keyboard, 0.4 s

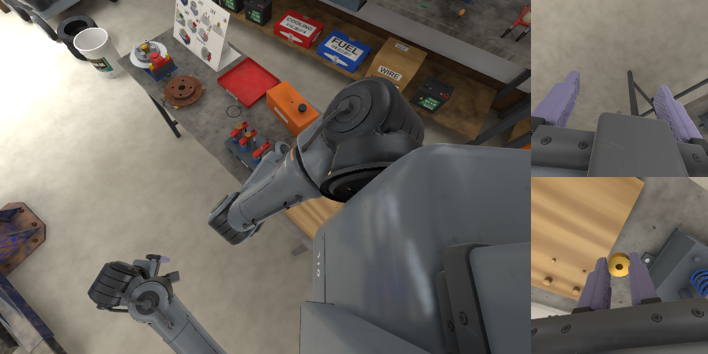R 101 913 351, 0 100 1, -99 0 14, 25. L -301 718 -23, 0 100 0, 9 0 100, 94. Base. Head -85 68. Camera 1020, 0 93 38, 100 0 0

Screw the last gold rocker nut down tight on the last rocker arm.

R> a47 r76 w53 q30 x25
